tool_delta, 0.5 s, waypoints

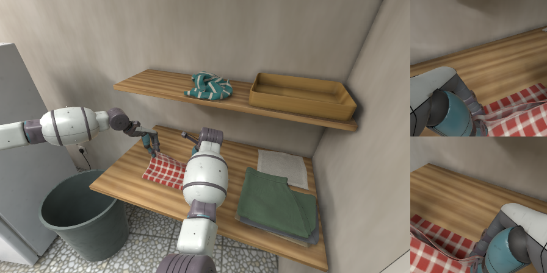R -45 643 693, -38 92 -8, 24 19 95, 0, tips 19 44 155, 30 62 155, 5 62 155. L -242 638 762, 28 91 -30, -40 -17 -90, 0, tips 22 -46 154, 30 -65 155, 5 -60 154. Base. Camera 1504, 1 57 82, 100 -2 0

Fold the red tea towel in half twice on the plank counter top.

R497513516499500499500t502513497i500494498m501496498 L489488515501500500500t500490497i499508497m500502499 B501500500
